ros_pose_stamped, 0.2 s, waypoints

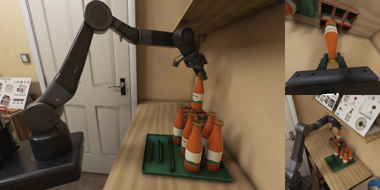R 790 -64 304, 57 -5 -82, 9 100 0, 30. Base. Camera 281 -590 414, 31 90 -29, 94 -33 -1
pose: {position: {x: 0.7899, y: -0.0641, z: 0.3035}, orientation: {x: 0.044, y: 0.953, z: -0.015, w: 0.299}}
gripper: {position: 0.0299}
base: {forward: 0.0000, left: 0.0000, turn_left: 0.000}

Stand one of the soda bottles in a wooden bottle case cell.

pose: {position: {x: 0.8239, y: -0.0202, z: 0.3045}, orientation: {x: 0.024, y: 0.953, z: -0.006, w: 0.302}}
gripper: {position: 0.0200}
